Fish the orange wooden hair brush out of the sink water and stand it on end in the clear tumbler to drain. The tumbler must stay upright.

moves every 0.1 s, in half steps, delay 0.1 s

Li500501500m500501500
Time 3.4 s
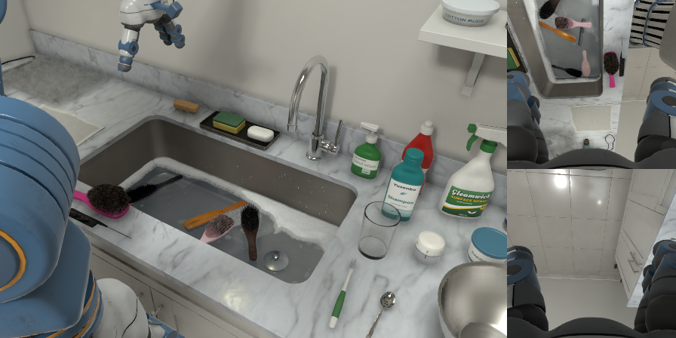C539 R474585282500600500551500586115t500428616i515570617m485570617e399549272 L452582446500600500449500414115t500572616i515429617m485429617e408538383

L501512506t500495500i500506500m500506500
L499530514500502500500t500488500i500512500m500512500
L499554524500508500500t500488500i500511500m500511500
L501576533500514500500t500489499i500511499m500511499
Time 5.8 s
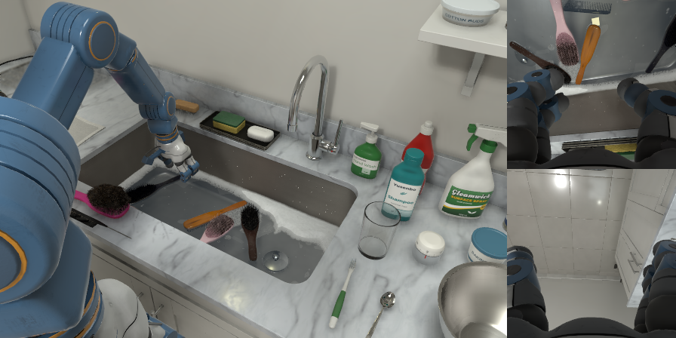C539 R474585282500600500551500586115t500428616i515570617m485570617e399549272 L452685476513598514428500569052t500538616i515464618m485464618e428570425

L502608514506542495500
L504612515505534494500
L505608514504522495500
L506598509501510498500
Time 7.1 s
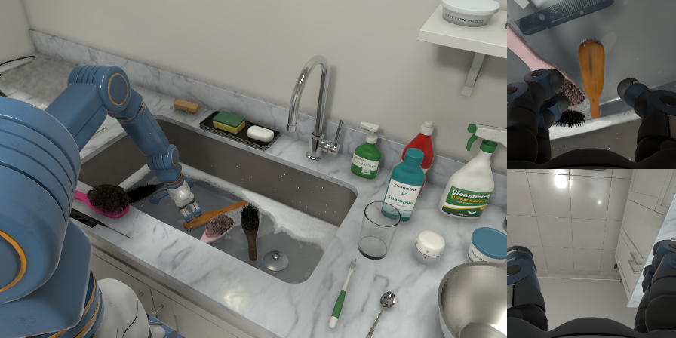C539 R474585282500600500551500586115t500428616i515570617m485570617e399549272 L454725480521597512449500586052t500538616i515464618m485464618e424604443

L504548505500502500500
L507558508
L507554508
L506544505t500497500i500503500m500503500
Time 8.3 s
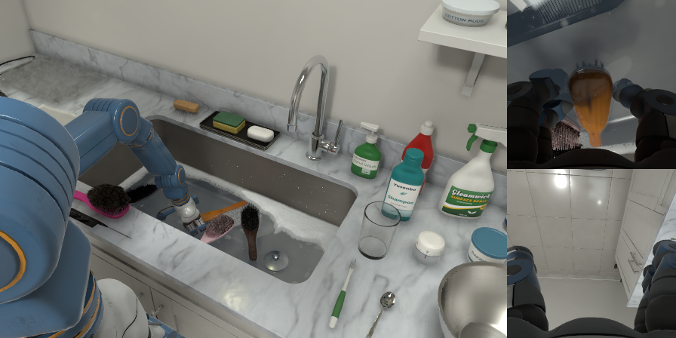C539 R474585282500600500551500586115t500428616i515570617m485570617e399549272 L457742482521597512450500586040t500532616i515469617m485469618e426622444

Lt500496500i500505500m500505500
Lt500496500i500505500m500503500
Lt500501500i500505500m500500499
Li500505500
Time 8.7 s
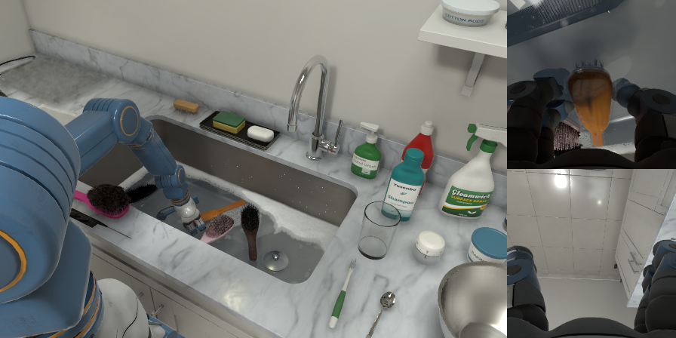C539 R474585282500600500551500586115t500428616i515570617m485570617e399549272 L457742482521597512450500586034t500529616i515473618m485471618e426622444

Lt500494498i500505498m500507498
Lt500486495i500509496m500512497
Lt500481491i500512493m500515494
Lt500483492m500514494
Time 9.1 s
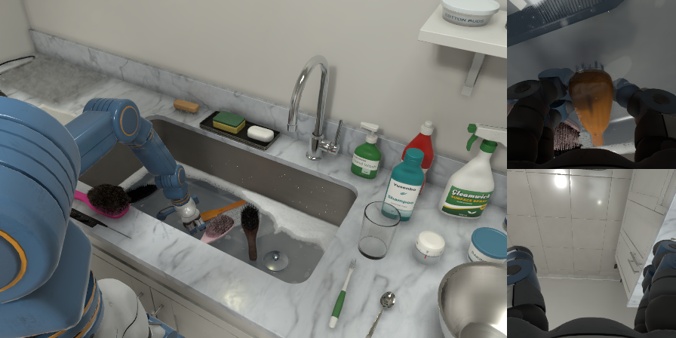C539 R474585282500600500551500586115t500428616i515570617m485570617e399549272 L457742482521597512450500586026t500525614i515478616m484475617e426622444

Li500511495m500514494
hold
hold
L500480500
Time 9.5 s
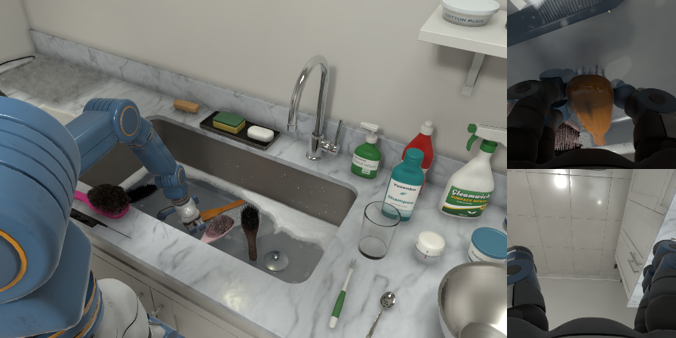C539 R474585282500600500551500586115t500428616i515570617m485570617e399549272 L457742482521597512450500586025t500525614i515478616m484475617e426622444

L500456500
L500432500
L500414500
L500408500
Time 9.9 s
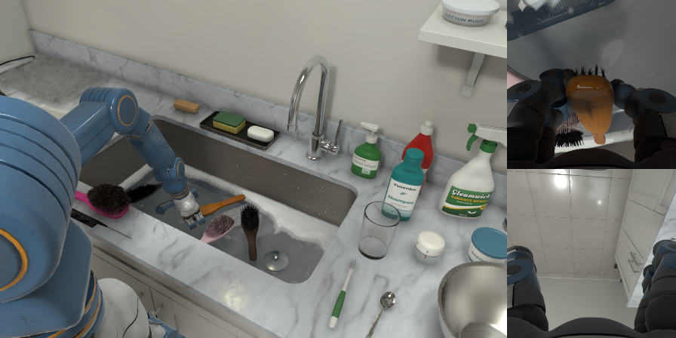C539 R474585282500600500551500586115t500428616i515570617m485570617e399549272 L457731482521597512450500586025t500525614i515478616m484475617e425608443

L500414500
L498432499
L500454500e504460488
L500478500e506480492
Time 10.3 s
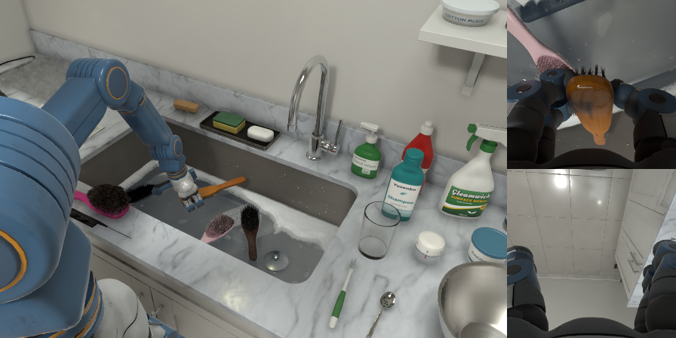C539 R474585282500600500551500586115t500428616i515570617m485570617e399549272 L456714482521597512450500586025t500525614i515478616m484475617e425595440

L500494500
hold
hold
hold
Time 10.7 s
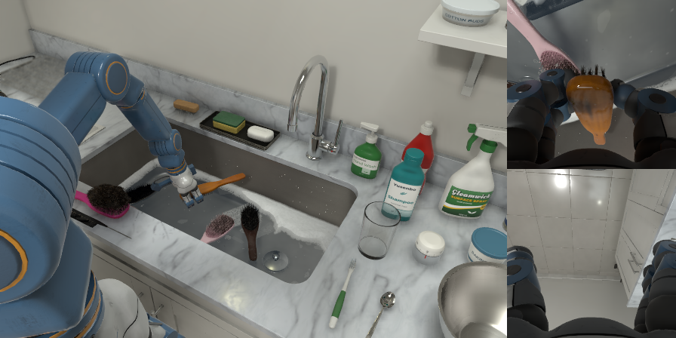C539 R474585282500600500551500586115t500428616i515570617m485570617e399549272 L457712482521597512450500586025t500525614i515478616m484475617e425594440

hold
hold
L501478498
L505452494501498498500
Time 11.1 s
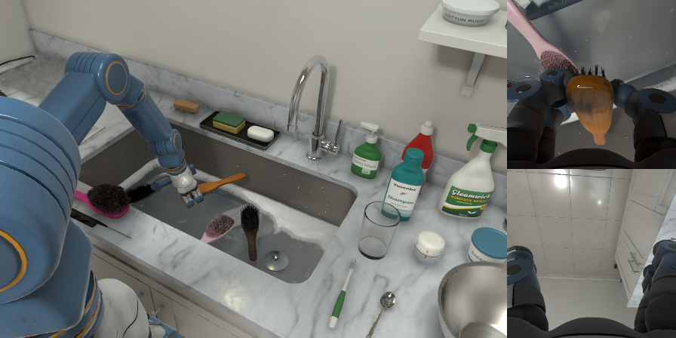C539 R474585282500600500551500586115t500428616i515570617m485570617e399549272 L457711482521597512450500586025t500525614i515478616m484475617e425593439

L512426484501494498500
L520410473500488500500
L532400464498480503500
L539398457496470505500
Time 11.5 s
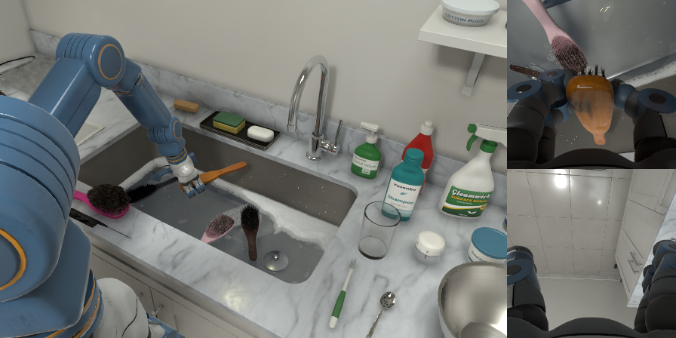C539 R474585282500600500551500586115t500428616i515570617m485570617e399549272 L460695478520597514444500583025t500525614i515478616m484475617e429576430

L544400453491462509500
L547406453486458512500
L545416456483456513500
L544426460479454515500
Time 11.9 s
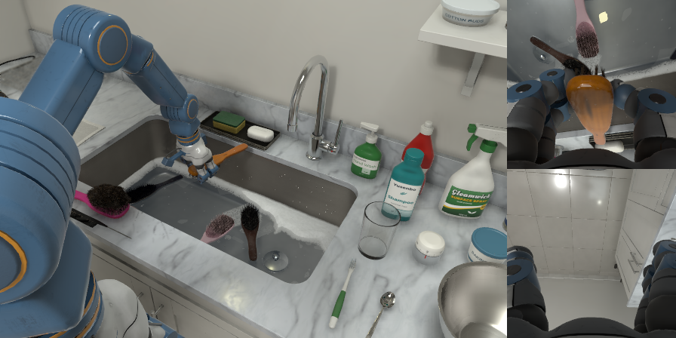C539 R474585282500600500551500586115t500428616i515570617m485570617e399549272 L470673467510599511422501563025t500525614i515478616m484475617e438563413

L543434465477456515500
L543436465473458513500
L544440463470460510500
L544442463469460509500
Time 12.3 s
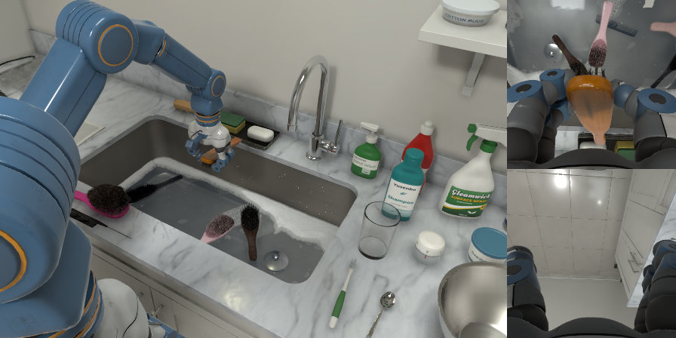C539 R474585282500600500551500586115t500428616i515570617m485570617e399549272 L481656458498599490405501530025t500525614i515478616m484475617e442563410

L546442464470460508500
L545444466470460503500
L548444465468460499500
L549446464467460498500
